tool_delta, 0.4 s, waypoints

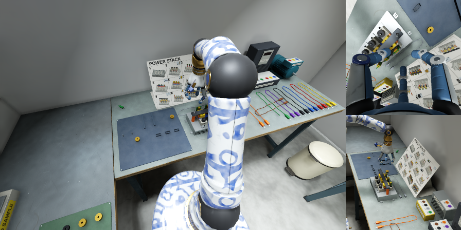R 117 504 559, 0 100 0, -57 1 82, 49, tips 0 -39 147, 25 14 147, -26 15 147. Base. Camera 690, 0 76 65, 100 0 0

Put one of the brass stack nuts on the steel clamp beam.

R525523518499501486474t500516497i484491494m517491494 B500500500
